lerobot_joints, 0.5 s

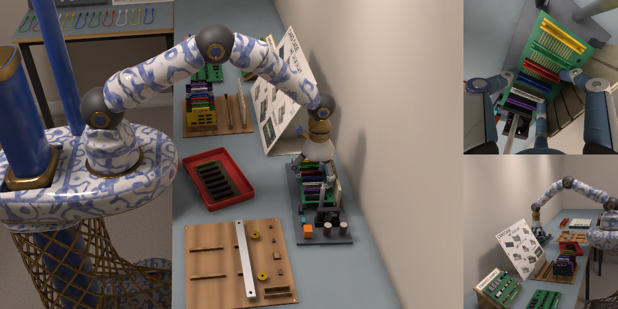R joints 1 56 -3 76 3 48 1, 631 -25 54, 2 0 -100, 100 -9 2, 72, tips 0 -48 147, 37 21 146, -36 22 146. Torso joints 576. Base. Camera 320 -1063 1003, 5 78 -63, 100 -9 -3
{"j1.pos": 0.8, "j2.pos": 55.6, "j3.pos": -2.7, "j4.pos": 75.7, "j5.pos": 3.0, "j6.pos": 47.5, "j7.pos": 0.6, "grip.pos": 51, "thumb_x.pos": 0.0, "thumb_y.pos": -47.6, "thumb_z.pos": 146.5, "index_x.pos": 36.8, "index_y.pos": 20.7, "index_z.pos": 146.0, "middle_x.pos": -35.8, "middle_y.pos": 22.0, "middle_z.pos": 145.9, "t1.pos": 576.1, "forward.pos": 0.0, "left.pos": 0.0, "turn_left.pos": 0.0}

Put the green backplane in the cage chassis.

{"j1.pos": 0.8, "j2.pos": 57.5, "j3.pos": -2.7, "j4.pos": 74.3, "j5.pos": 3.0, "j6.pos": 47.5, "j7.pos": 0.7, "grip.pos": 40, "thumb_x.pos": 0.0, "thumb_y.pos": -36.1, "thumb_z.pos": 145.1, "index_x.pos": 25.8, "index_y.pos": 12.7, "index_z.pos": 144.0, "middle_x.pos": -26.8, "middle_y.pos": 14.0, "middle_z.pos": 144.9, "t1.pos": 576.2, "forward.pos": 0.0, "left.pos": 0.0, "turn_left.pos": 0.0}
